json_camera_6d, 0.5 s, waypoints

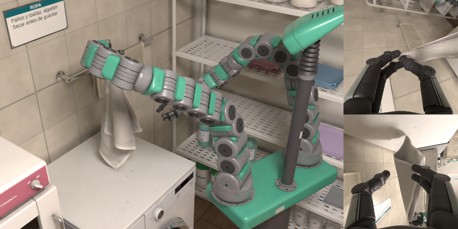R -42 -6 1891, -83 54 -16, 45 47 -76, 46, tips 0 -32 145, 12 31 147, -12 31 147. L -249 -239 1562, 1 -20 98, 0 98 20, 0, tips 0 5 144, 12 -8 148, -12 3 144. Camera 2051, 0 -85 -53
{"right": {"position": [-0.042, -0.006, 1.891], "rotation": [0.331, 0.701, 0.631, 0.452, 0.469, -0.758], "gripper": 0.046, "thumb": [0.000, -0.032, 0.145], "index": [0.012, 0.031, 0.147], "middle": [-0.012, 0.031, 0.147]}, "left": {"position": [-0.249, -0.239, 1.562], "rotation": [1.000, 0.005, -0.010, -0.002, 0.979, 0.203], "gripper": 0.000, "thumb": [0.000, 0.005, 0.144], "index": [0.012, -0.008, 0.148], "middle": [-0.012, 0.003, 0.144]}}

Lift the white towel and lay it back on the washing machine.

{"right": {"position": [-0.034, 0.012, 1.826], "rotation": [0.404, 0.717, 0.568, 0.251, 0.510, -0.823], "gripper": 0.046, "thumb": [0.000, -0.032, 0.145], "index": [0.012, 0.032, 0.146], "middle": [-0.012, 0.031, 0.147]}, "left": {"position": [-0.249, -0.240, 1.562], "rotation": [1.000, 0.004, -0.009, -0.002, 0.979, 0.204], "gripper": 0.000, "thumb": [0.000, -0.016, 0.132], "index": [0.012, 0.014, 0.137], "middle": [-0.012, 0.016, 0.137]}}
